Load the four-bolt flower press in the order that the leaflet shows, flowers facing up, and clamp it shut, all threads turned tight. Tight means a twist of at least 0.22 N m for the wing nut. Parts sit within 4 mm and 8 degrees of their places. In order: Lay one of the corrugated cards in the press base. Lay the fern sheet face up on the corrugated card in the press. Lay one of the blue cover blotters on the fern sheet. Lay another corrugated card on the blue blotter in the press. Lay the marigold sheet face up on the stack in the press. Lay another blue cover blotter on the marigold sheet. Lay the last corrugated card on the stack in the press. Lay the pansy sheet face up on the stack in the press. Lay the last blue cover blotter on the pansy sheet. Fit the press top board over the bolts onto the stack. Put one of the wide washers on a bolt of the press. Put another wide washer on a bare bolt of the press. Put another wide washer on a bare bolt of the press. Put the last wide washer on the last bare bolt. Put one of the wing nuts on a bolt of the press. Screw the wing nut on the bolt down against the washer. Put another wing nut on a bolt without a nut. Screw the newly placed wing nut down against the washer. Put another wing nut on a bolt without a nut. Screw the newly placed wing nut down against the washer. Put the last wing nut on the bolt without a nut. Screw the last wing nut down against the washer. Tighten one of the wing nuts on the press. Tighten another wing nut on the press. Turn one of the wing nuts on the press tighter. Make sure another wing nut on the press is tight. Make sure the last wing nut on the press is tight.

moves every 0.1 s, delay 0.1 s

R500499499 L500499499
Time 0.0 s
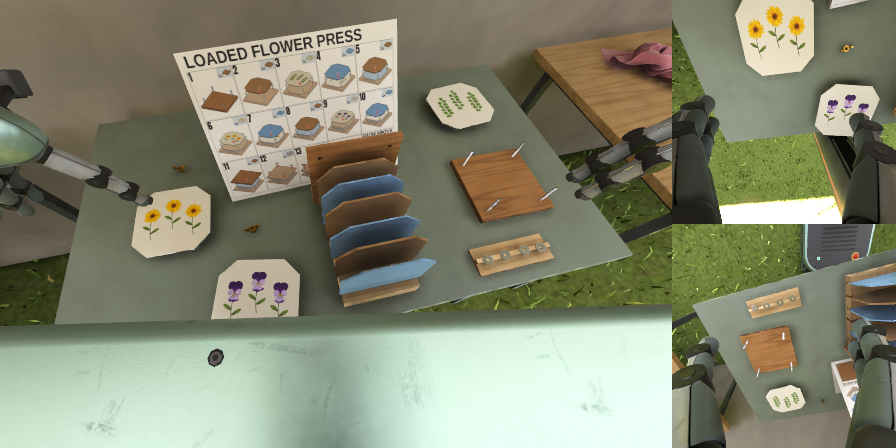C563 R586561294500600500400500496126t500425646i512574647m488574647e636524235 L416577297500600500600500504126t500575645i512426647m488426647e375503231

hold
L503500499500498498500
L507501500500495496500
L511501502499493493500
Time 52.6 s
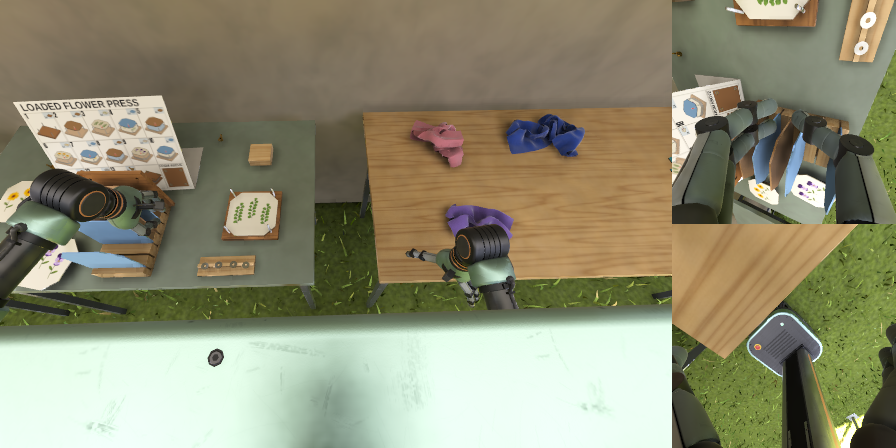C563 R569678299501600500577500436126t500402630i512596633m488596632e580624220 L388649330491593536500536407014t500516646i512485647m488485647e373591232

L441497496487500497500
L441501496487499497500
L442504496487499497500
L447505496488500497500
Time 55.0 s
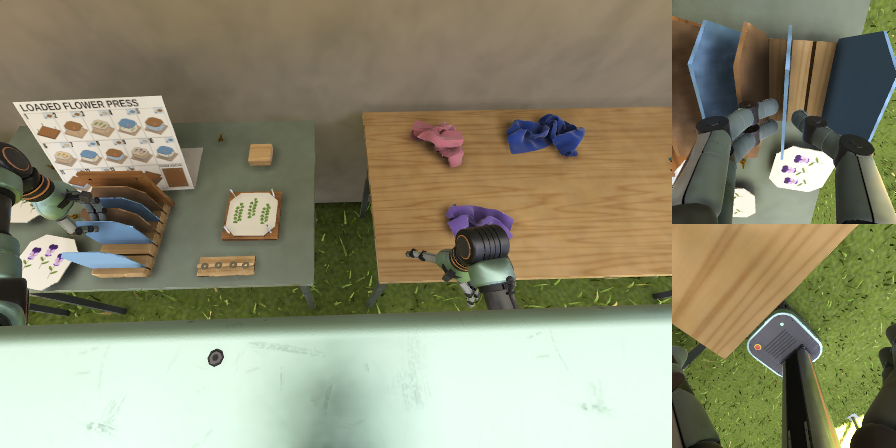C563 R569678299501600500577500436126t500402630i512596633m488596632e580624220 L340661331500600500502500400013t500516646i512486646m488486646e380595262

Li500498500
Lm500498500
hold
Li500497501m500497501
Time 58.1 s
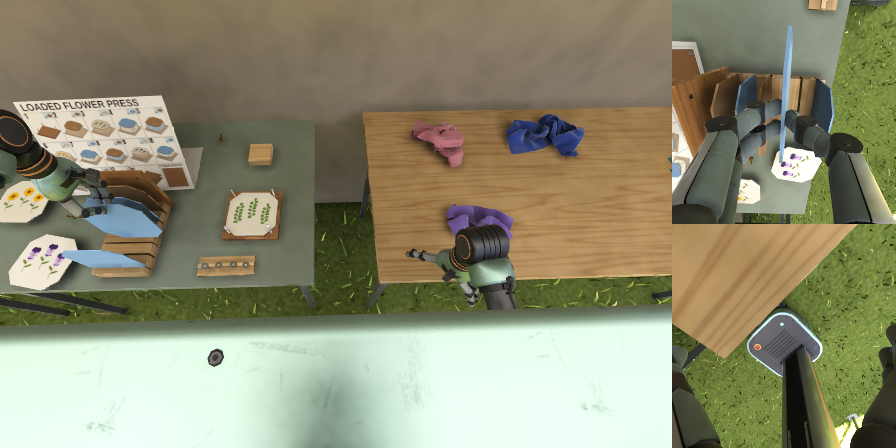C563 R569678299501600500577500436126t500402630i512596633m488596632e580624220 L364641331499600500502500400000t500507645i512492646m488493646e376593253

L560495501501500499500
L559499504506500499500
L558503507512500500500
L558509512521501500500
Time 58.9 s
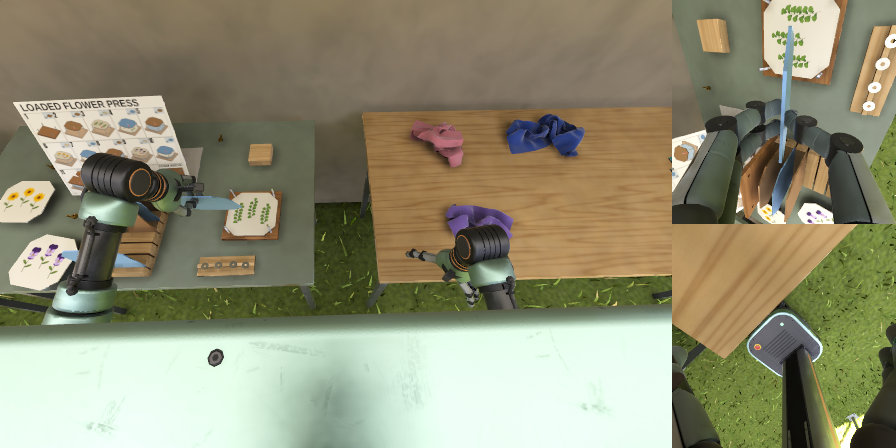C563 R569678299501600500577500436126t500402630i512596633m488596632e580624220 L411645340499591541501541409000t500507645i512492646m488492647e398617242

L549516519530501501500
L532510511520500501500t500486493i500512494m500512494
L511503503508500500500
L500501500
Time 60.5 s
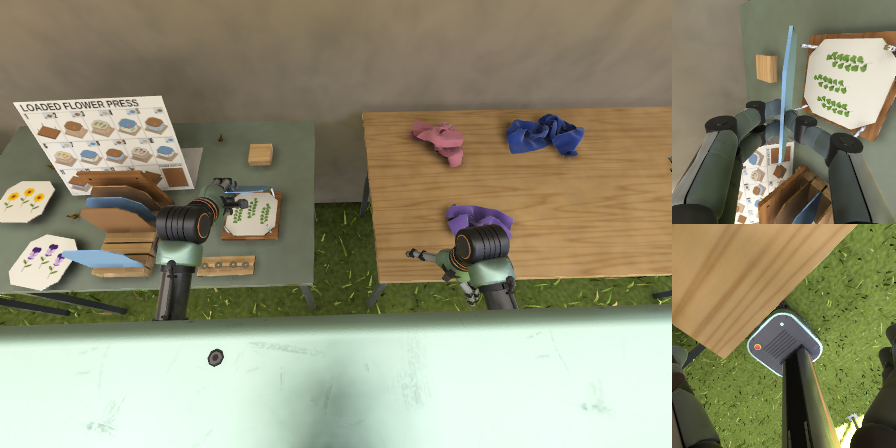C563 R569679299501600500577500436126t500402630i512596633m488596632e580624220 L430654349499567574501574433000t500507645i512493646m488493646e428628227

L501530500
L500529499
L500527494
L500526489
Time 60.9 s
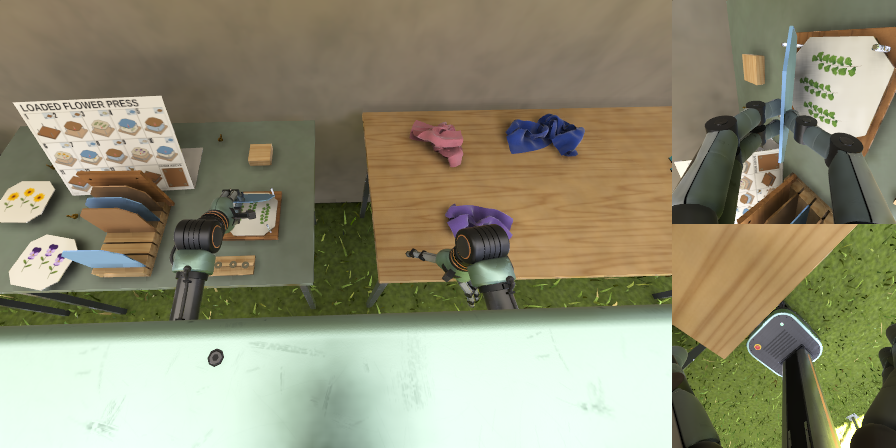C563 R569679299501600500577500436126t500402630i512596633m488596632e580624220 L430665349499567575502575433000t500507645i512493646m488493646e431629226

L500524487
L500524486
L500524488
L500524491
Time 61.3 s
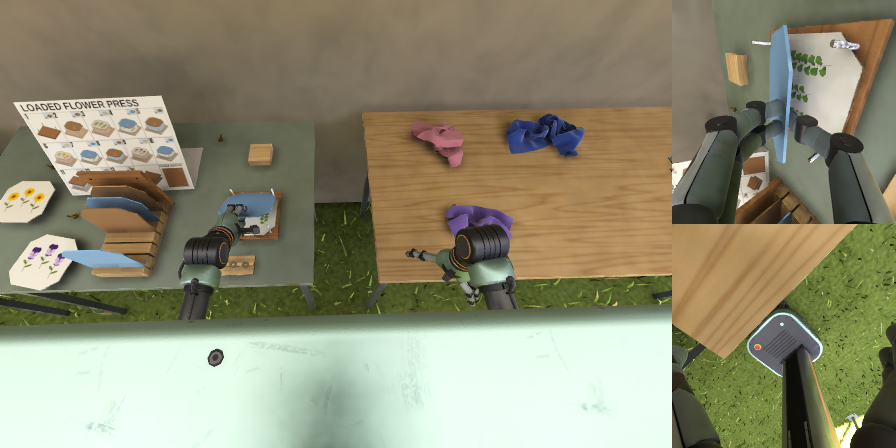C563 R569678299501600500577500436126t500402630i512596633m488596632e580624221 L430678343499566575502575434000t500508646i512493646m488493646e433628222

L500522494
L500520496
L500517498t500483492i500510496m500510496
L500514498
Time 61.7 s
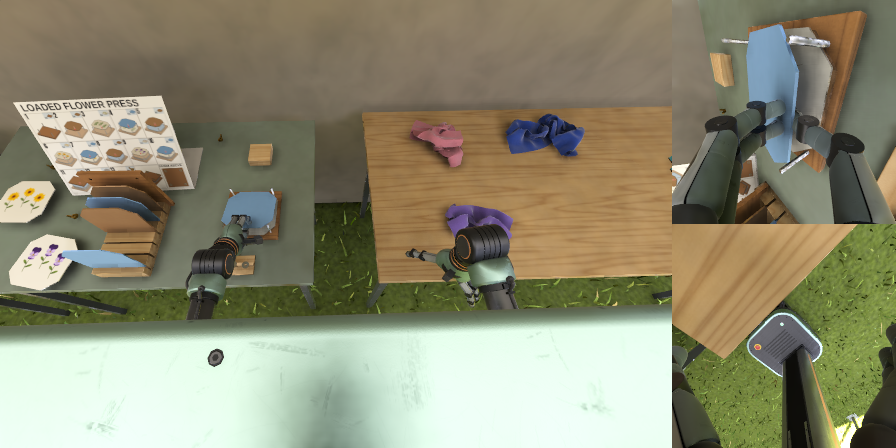C563 R569679299501600500577500436126t500402630i512596633m488596632e580624221 L430687341499566575502575434000t500510646i512494645m488494645e434628221

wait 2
Li500509497m500509497
hold
Lt500489495i500505498m500505498
Lt500499500i500501500m500501500
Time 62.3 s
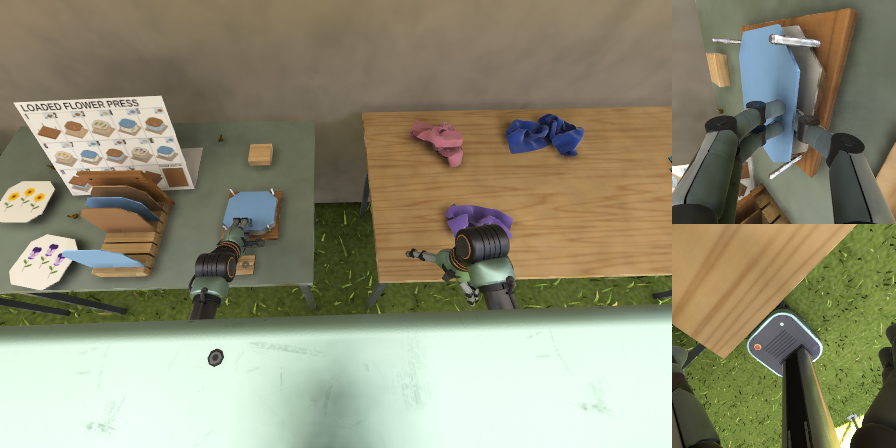C563 R569679299501600500577500436126t500402630i512596633m488596632e580624221 L431690341499565576502576435001t500511647i512493646m488493646e434628221

Lt500501500i500499500m500499500
L500499500t500503500i500497500m500497500
L500498497t500503499i500496500m500496500
L500498493t500505498i500493500m500493500
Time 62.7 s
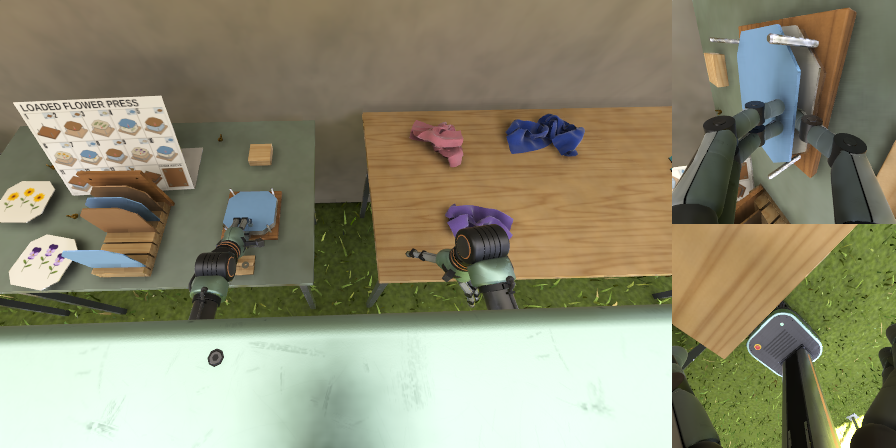C563 R569678299501600500577500436126t500402630i512596633m488596632e580624220 L431690341499566575502575434005t500514648i512492646m488492646e434628221

L500498489t500503499i500494501m500494501
L500498486t500501499i500496501m500496501
L500490486
L500472488t500499499
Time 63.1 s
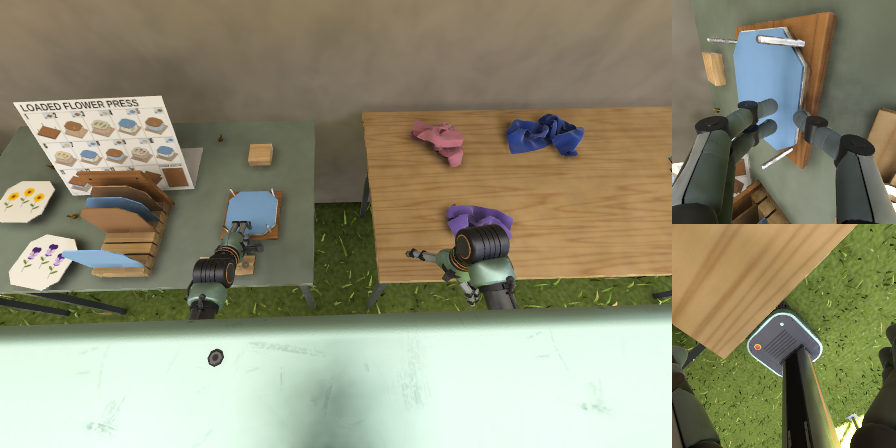C563 R569678299501600500577500436126t500402630i512596633m488596632e580624220 L431689336499567575502575433015t500518646i512486646m488486646e434627217

L500460489
L500456489t500499500
L500463491
L500482496
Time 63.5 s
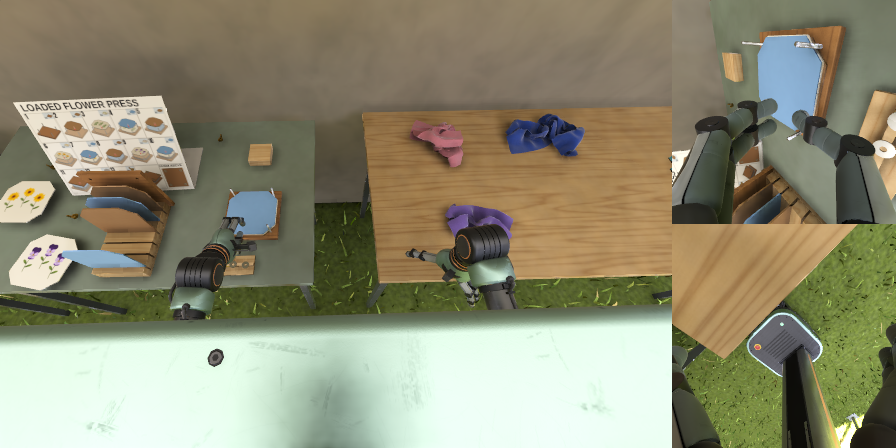C563 R569679299501600500577500436126t500402630i512596633m488596632e580624221 L431674332499567575502575433014t500517645i512486646m488485647e431624210

hold
L500500500
hold
hold
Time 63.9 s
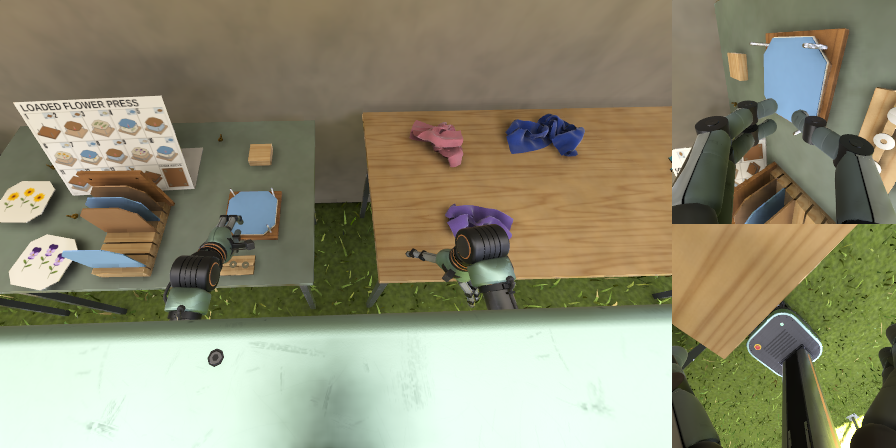C563 R569678299501600500577500436126t500402630i512596633m488596632e580624220 L431670331499567575502575433014t500516646i512486647m488485647e430624208

hold
L499500499
hold
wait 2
L478492502494500500500
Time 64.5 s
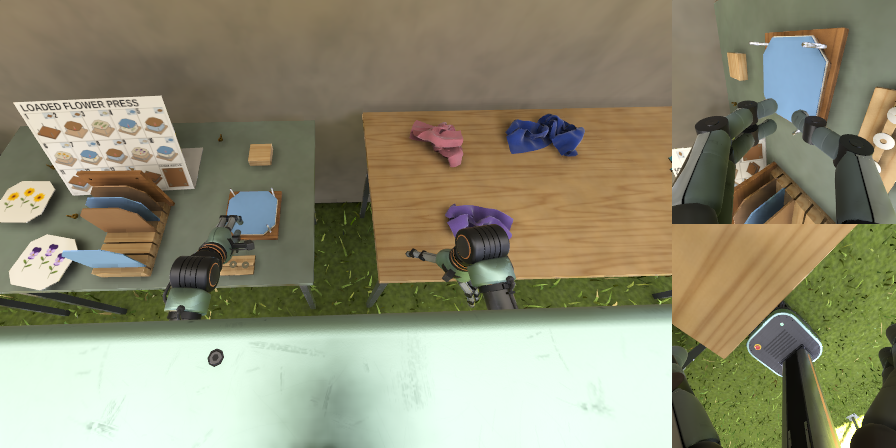C563 R569678299501600500577500436126t500402630i512596633m488596632e580624221 L431670331499567575502575433014t500516646i512486647m488485647e430624208

L455484505488500500500
L445481507486500500500
L444482507485500500500
L445482506485500500500
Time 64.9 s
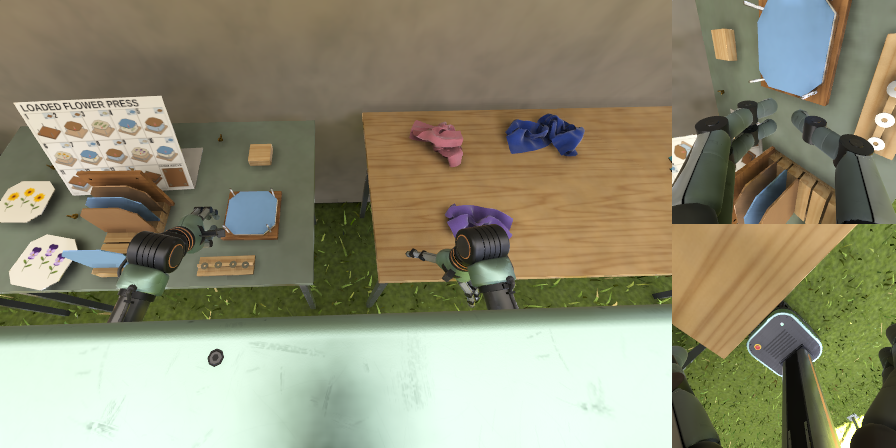C563 R569678299501600500577500436126t500402630i512596633m488596632e580624221 L413665333499578562502562422013t500516646i512486647m488485647e405619216

L445480506485500500500
L444479506484500500500
L441479506484500500500
L442482506484500500500
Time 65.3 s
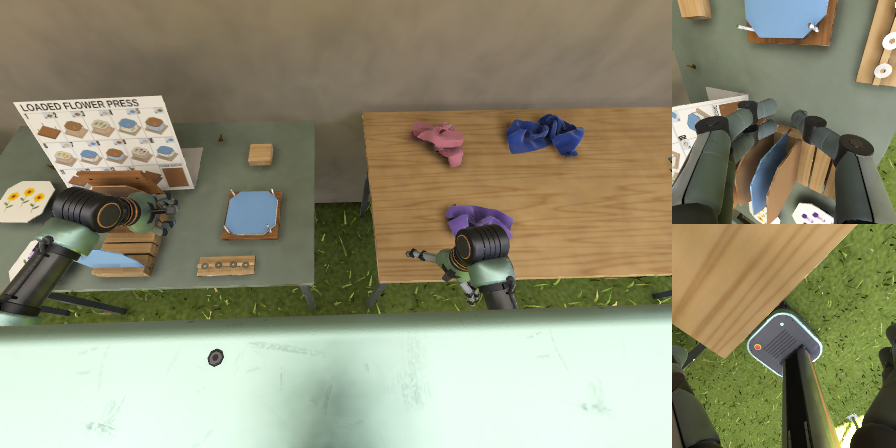C563 R569678299501600500577500436126t500402630i512596633m488596632e580624220 L388657335499591542502542409013t500516646i512486647m488485647e379600230

L440483507484500501500
L442487506485500501500
L444492506485500500500
L450496505486500500500
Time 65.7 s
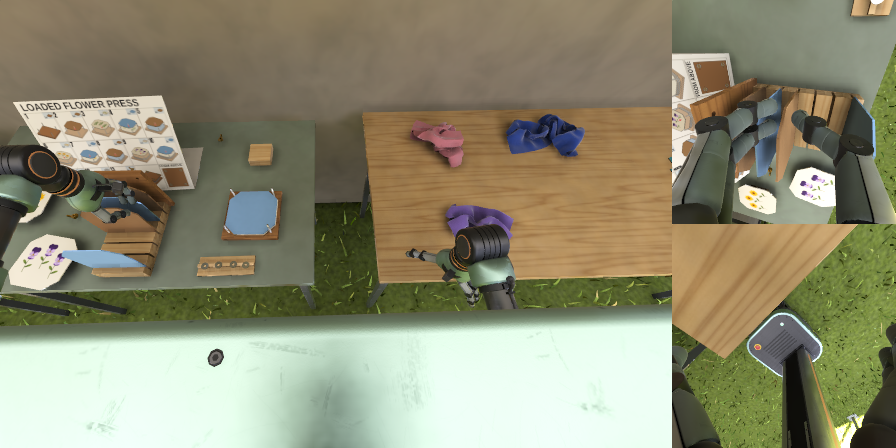C563 R569678299501600500577500436126t500402630i512596633m488596632e580624220 L362651338500598520502520402013t500516646i512486647m488485647e375595245

L460498504489500501500
L464499503490500502500
L468500503491500501500
L482500502494500501500
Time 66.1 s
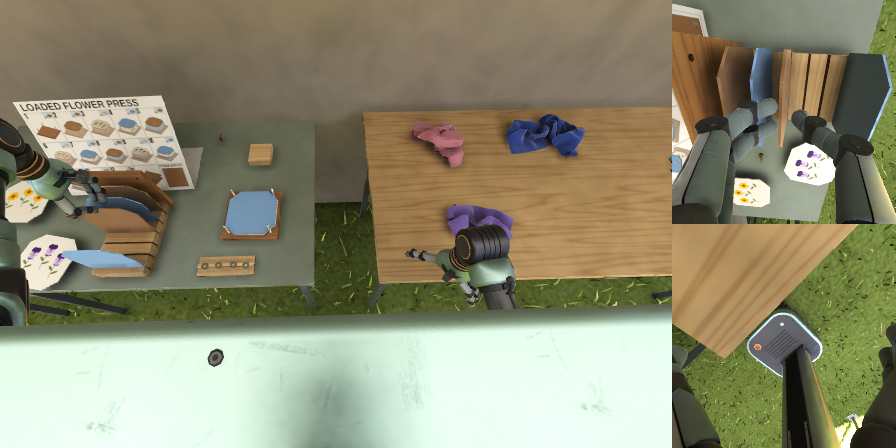C563 R569678299501600500577500436126t500402630i512596633m488596632e580624220 L343650339501600503502503400013t500516646i512486647m488485647e380594264

L495500500
hold
hold
hold
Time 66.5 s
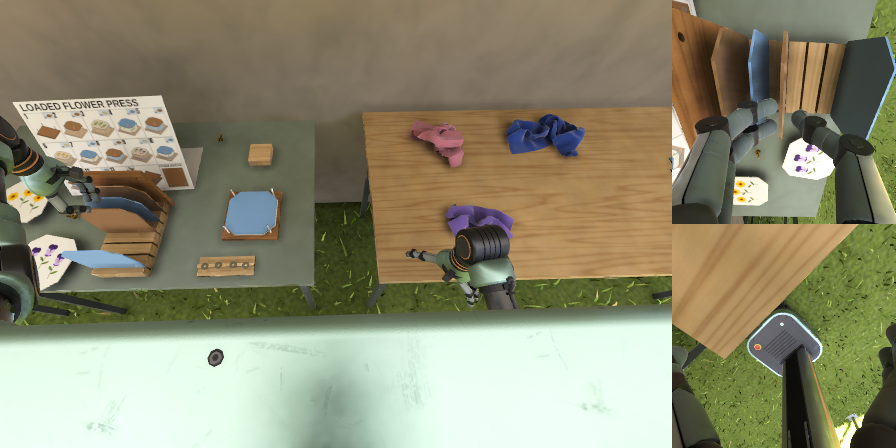C563 R569678299501600500577500436126t500402630i512596633m488596632e580624220 L340651339500600500502500400013t500516646i512486647m488485647e382591271

hold
hold
L502498500
hold
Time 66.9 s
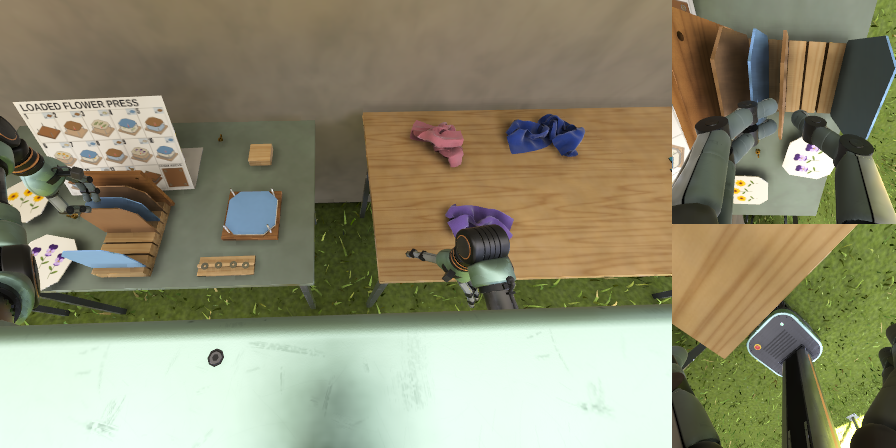C563 R569678299501600500577500436126t500402630i512596633m488596632e580624220 L340651339500600500502500400013t500516646i512486647m488485647e382592272

hold
hold
L501511500
L501522502
L501524502501500500500
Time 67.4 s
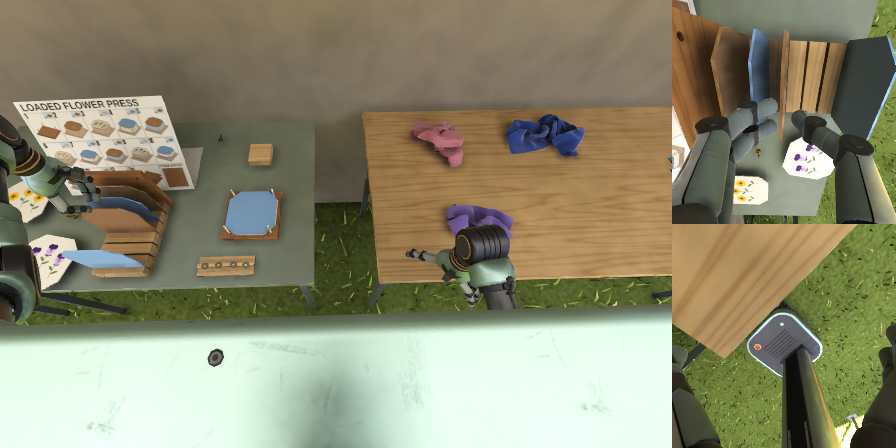C563 R569678299501600500577500436126t500402630i512596633m488596632e580624220 L340652340500600500502500400013t500516646i512486647m488485647e383592272

L501521500
L501512499
hold
hold
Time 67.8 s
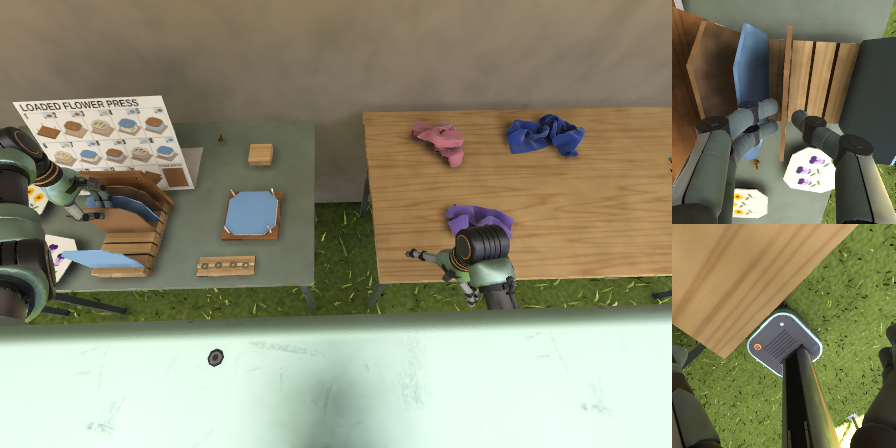C563 R569678299501600500577500436126t500402630i512596633m488596632e580624220 L340661340500600500502500400012t500516646i512486646m488487646e385593275

Li500498501m500498501
Lt500495500i500503501m500503501
Lt500494499i500504500m500504500
Lt500494500i500505500m500505500
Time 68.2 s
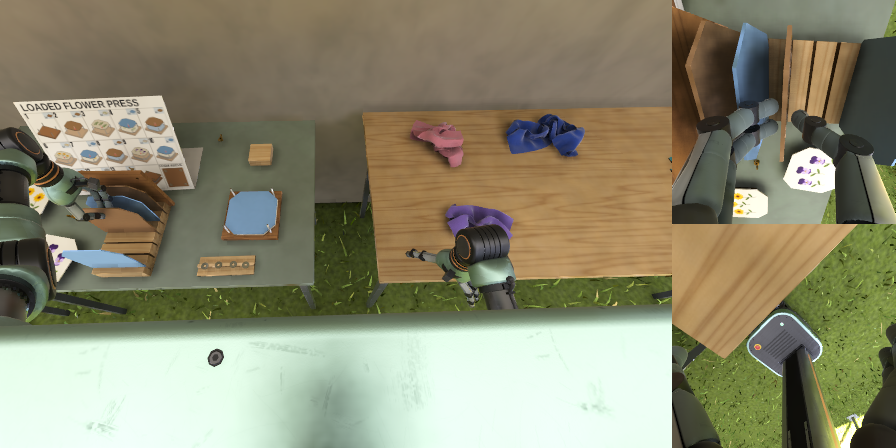C563 R569678299501600500577500436126t500402630i512596633m488596632e580624220 L340661340500600501502501400011t500515646i512487647m488487647e385593275

Lt500495500i500506500m500506500
Lt500501500i500505500m500505500
Lt500498499i500501499m500501499
Lt500492496i500504497m500504497
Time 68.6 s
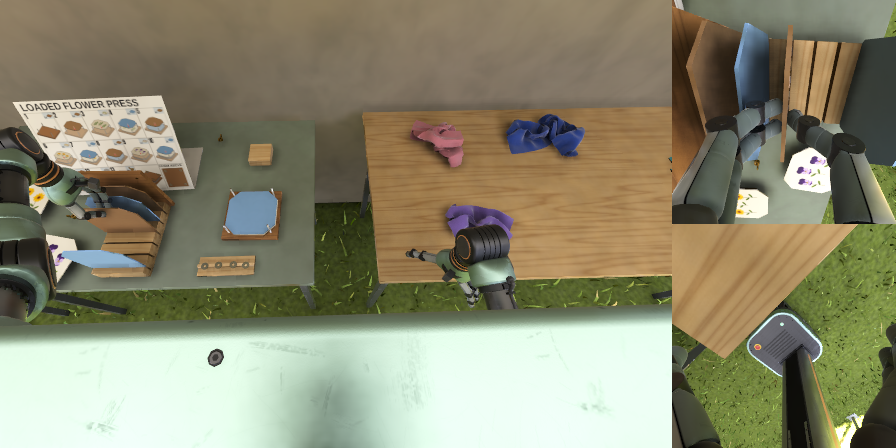C563 R569678299501600500577500436126t500402630i512596633m488596632e580624220 L340661340500600500502500400002t500510646i512492647m488492647e386593275

Lt500486494i500507496m500507496
Lt500484492i500510495m500510495
Lt500486493i500511495
Lm500511495
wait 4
L501497499
hold
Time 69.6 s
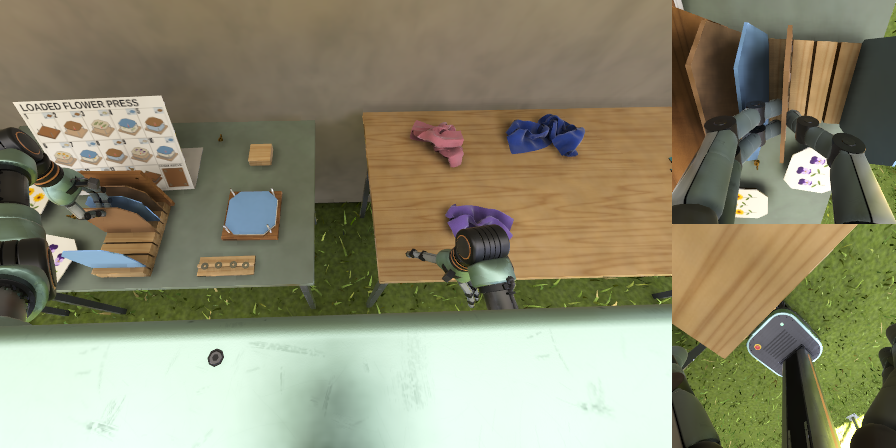C563 R569678299501600500577500436126t500402630i512596633m488596632e580624220 L340662340500600500502500400000t500509645i512493646m488493646e386593275

hold
hold
L503480499
L508464499
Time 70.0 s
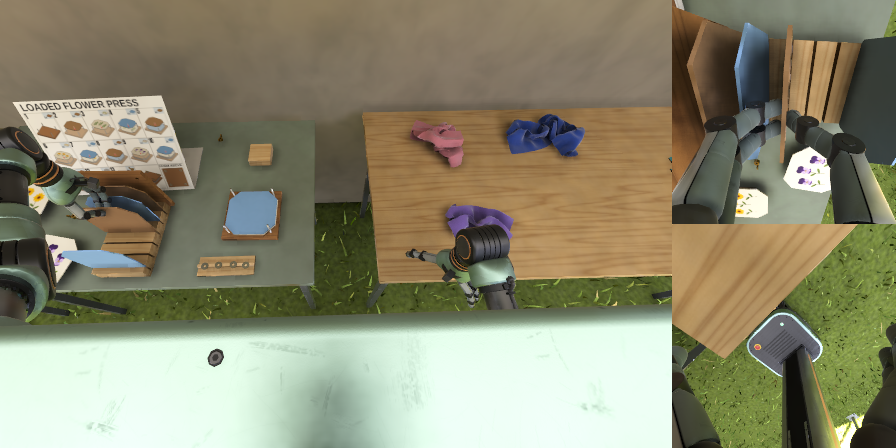C563 R569678299501600500577500436126t500402630i512596633m488596632e580624220 L341661340500600500502500400000t500509645i512493646m488493646e385593275

L526467499
L547481499
L560489499
L561493500
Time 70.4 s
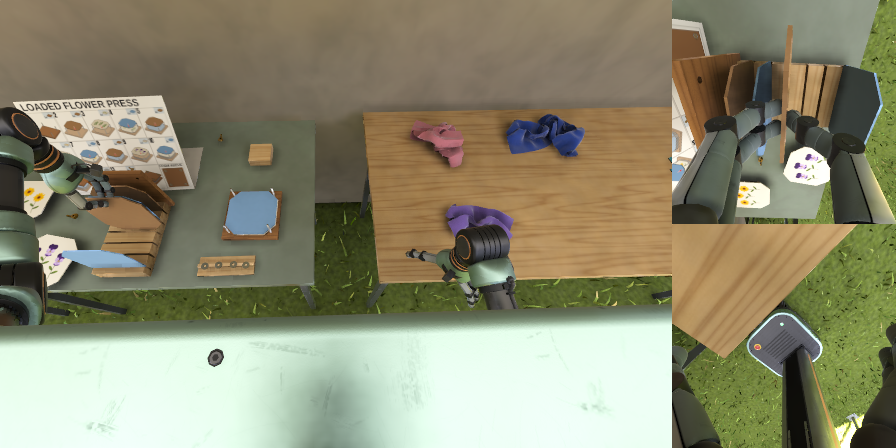C563 R569678299501600500577499436126t500402630i512596633m488596632e580624220 L351649341499600501502501400000t500509645i512493646m488493646e384596267

L562495501
L563496501
L561495500503500499500
L560494501509500500500
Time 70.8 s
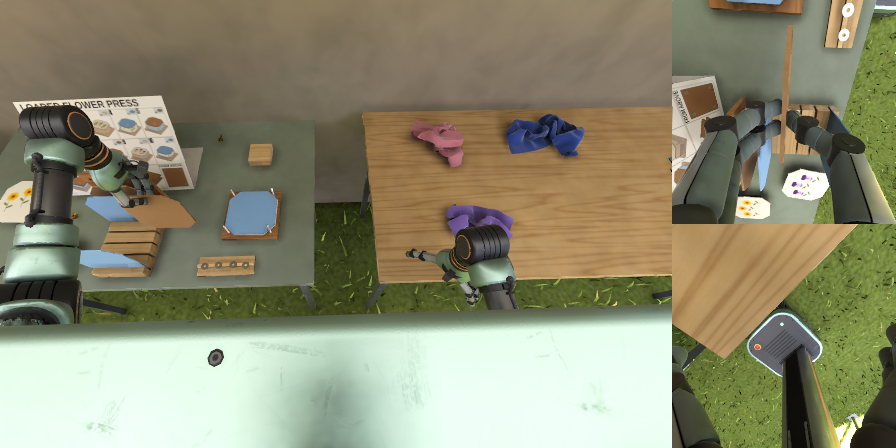C563 R569678299501600500577500436126t500402630i512596633m488596632e580624220 L381647341499600501502501400000t500508645i512493646m488493646e390605264

L561494502519500500500
L559495504527500500500
L561498504533500500500
L561502505535500499500
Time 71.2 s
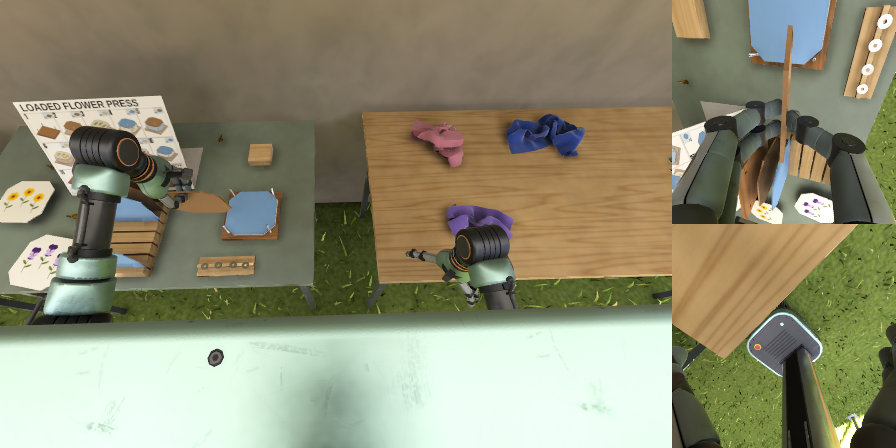C563 R569678299501600500577500436126t500402630i512596633m488596632e580624220 L407645344498595532502532405000t500508645i512493646m488493646e398615253

L554509505532501499500
L546517505530501500500
L532516503522500501500
L515508500511500501500
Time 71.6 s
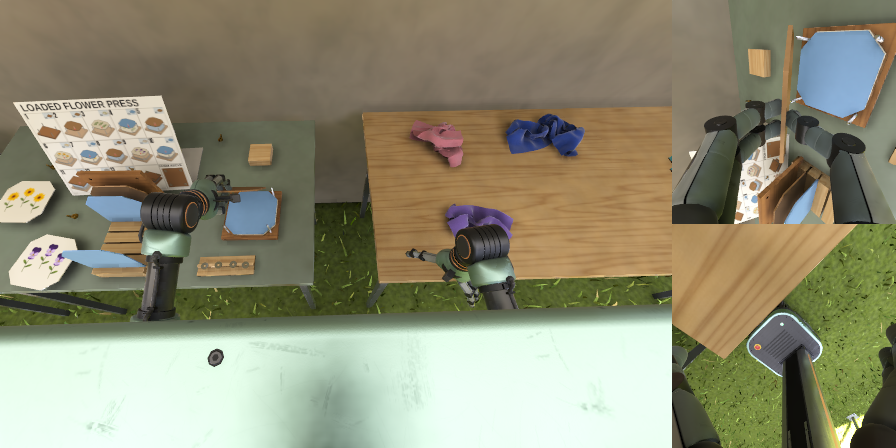C563 R569678299501600500577500436126t500402630i512596633m488596632e580624220 L429650347499571571502571429000t500508645i512493646m488493646e422627231

hold
hold
hold
hold
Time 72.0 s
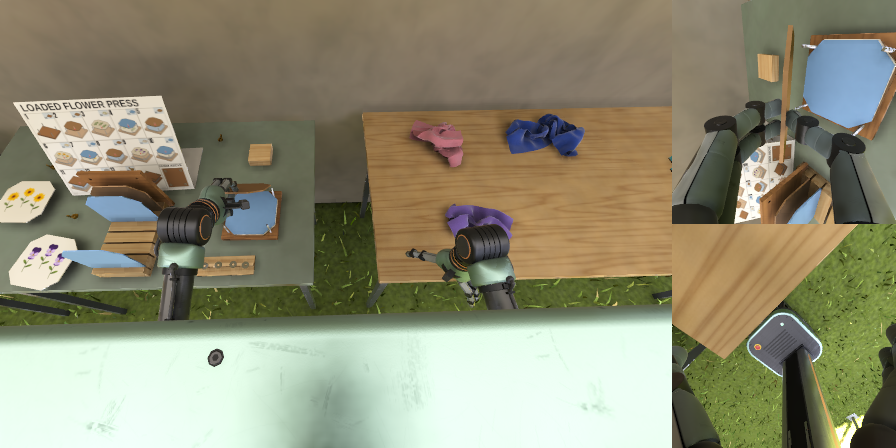C563 R569678299501600500577500436126t500402630i512596633m488596632e580624220 L431651348498567575501575433000t500508645i512493646m488493646e430628226

hold
L500499499
hold
hold
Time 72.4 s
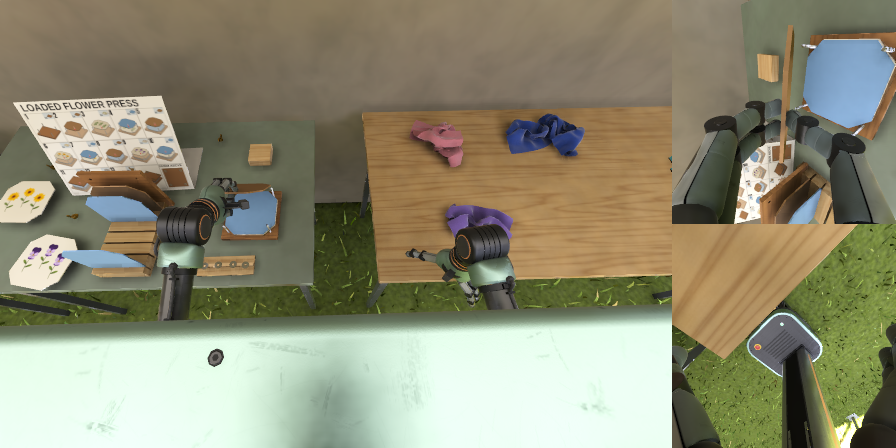C563 R569679299500600500577500436126t500402630i512596633m488596632e580624220 L430651348498567575501575433000t500508645i512493646m488493646e429628226

hold
L500513501
L500526502500500499500
L500531502
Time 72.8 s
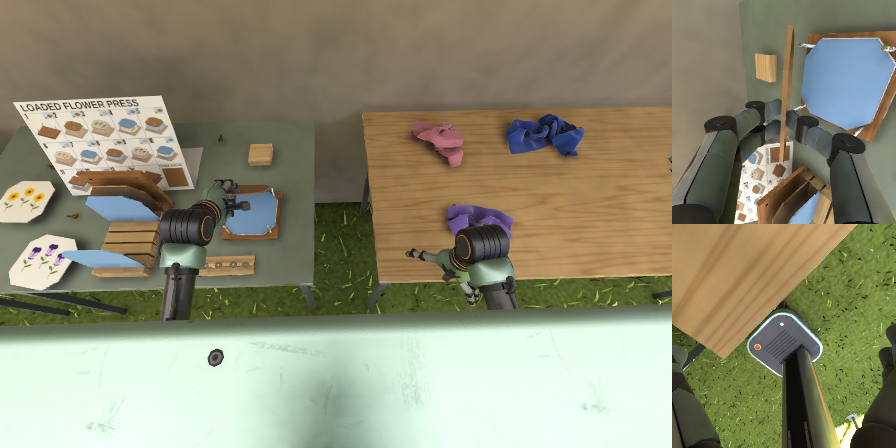C563 R569678299501600500577500436126t500402630i512596633m488596632e580624220 L430655348498567574501574433000t500508645i512493646m488493646e430628226

L500529501
L500527496
L500525490
L500524487
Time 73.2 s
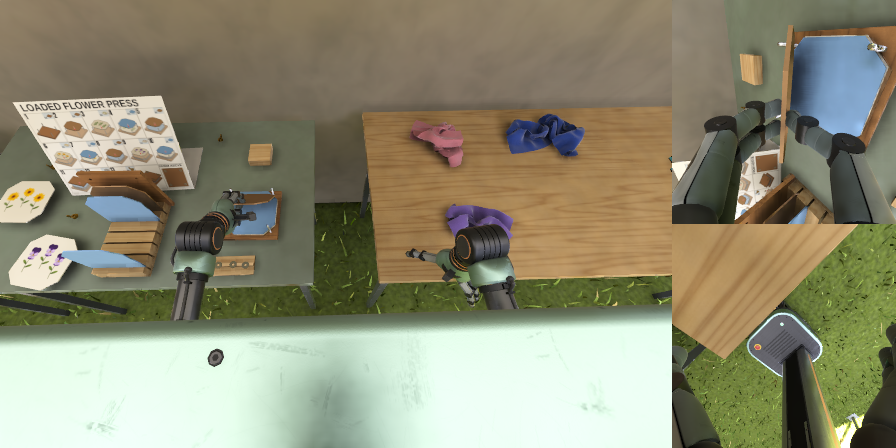C563 R569679299501600500577500436126t500402630i512596633m488596632e580624220 L430668348499567574502574433000t500508645i512493646m488493646e432628225

L500524486
L500524488
L500524490
L500523493
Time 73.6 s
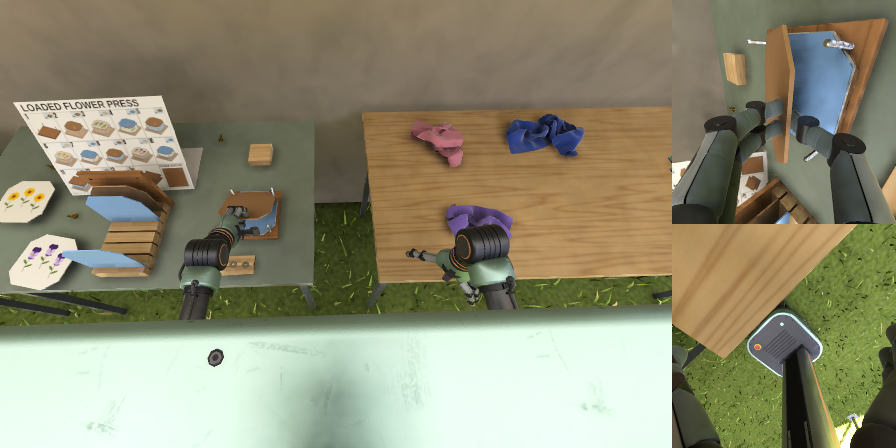C563 R569678299501600500577500436126t500402630i512596633m488596632e580624221 L430679343499567575502575434000t500510645i512493645m488493645e432628221

L500520495
L500518497499500500500t500485493i500509497m500509497
L500515497
L500509499
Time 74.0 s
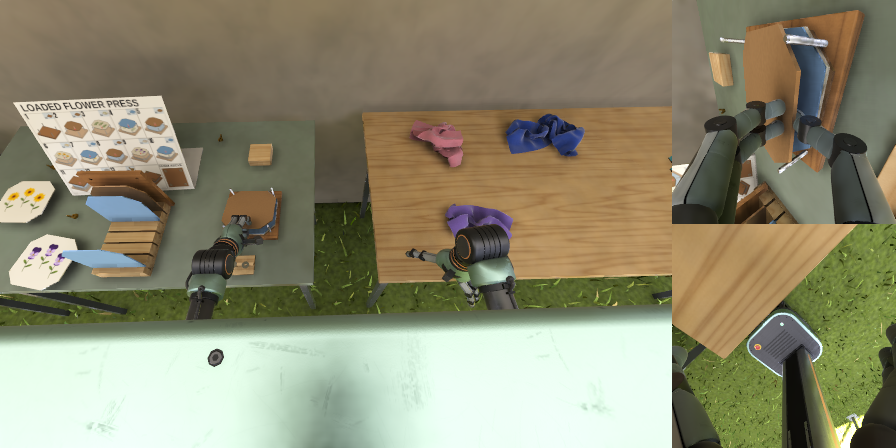C563 R569678299501600500577500436126t500402630i512596633m488596632e580624221 L430687341499566575501575434002t500512647i512493645m488493645e433628221

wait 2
L499501500
Lt500486494i500506498m500506498
Lt500495498i500502499m500502499
L500500500t500501500i500499500m500499500
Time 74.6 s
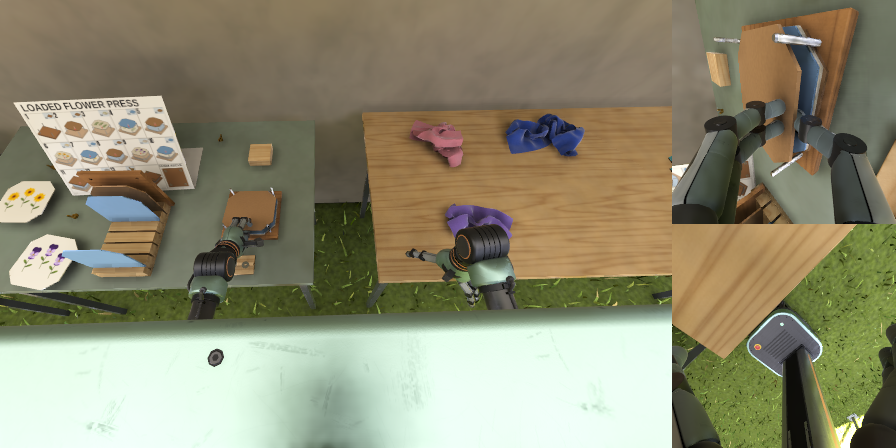C563 R569679299501600500577500436126t500402630i512596633m488596632e580624221 L430689341499566575502575434002t500513647i512493645m488493645e434628221

L500499500t500502500i500498500m500498500
L500498499t500503499i500496500m500496500
L500498495t500504499i500495500m500495500
L500499490t500503499i500494501m500494501
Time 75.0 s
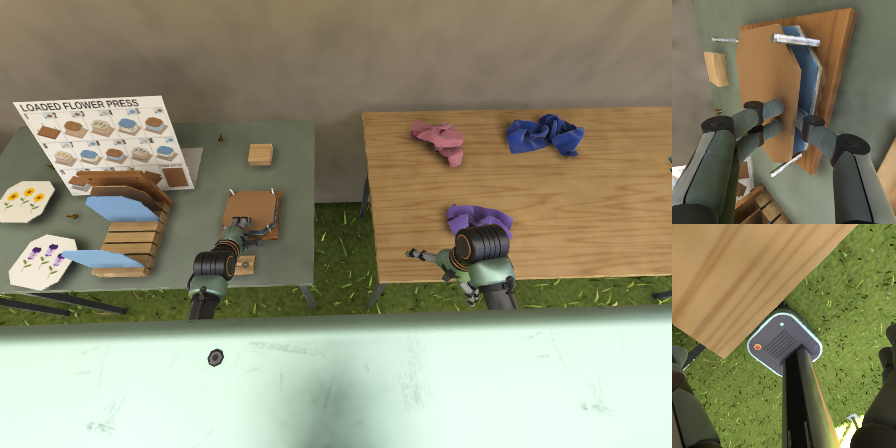C563 R569678299501600500577500436126t500402630i512596633m488596632e580624220 L430689340499567574502574433008t500516647i512491645m488491645e434628221

L500498487t500500499
L500494486
L500479487
L500464488t500499500
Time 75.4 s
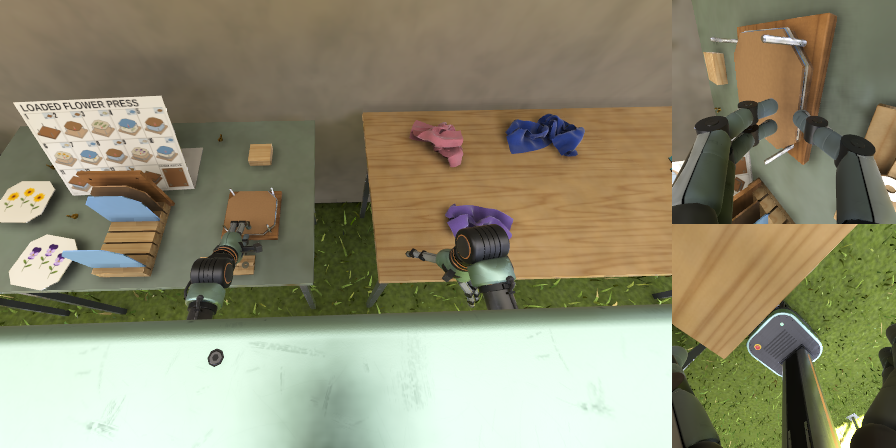C563 R569678299501600500577500436126t500402630i512596633m488596632e580624220 L431687335499567574502574433014t500517646i512486646m488486646e433627216

L500457490
L500459490
L500474494
L499491498
